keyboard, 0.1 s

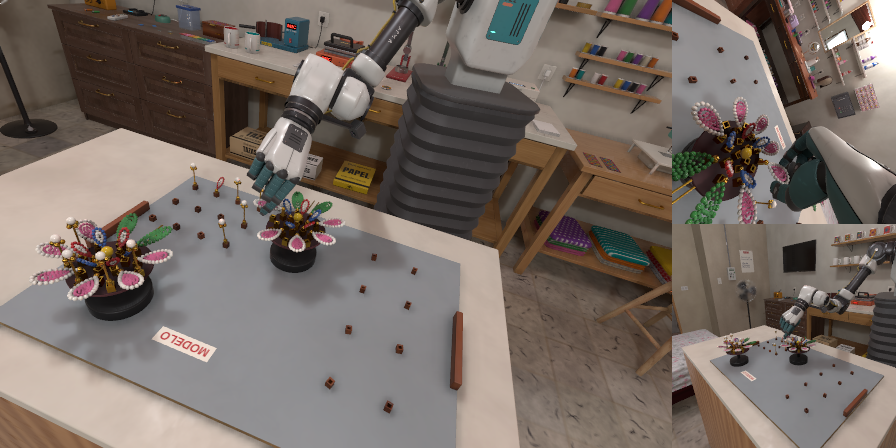R -63 341 484, -40 91 -8, 7 -6 -100, 11, tips 15 28 125, 15 65 126, 6 43 71, -9 41 63, -21 39 57. Base. Camera 475, 10 60 79, 99 -16 0

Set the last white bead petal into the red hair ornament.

> a1 f1 x11
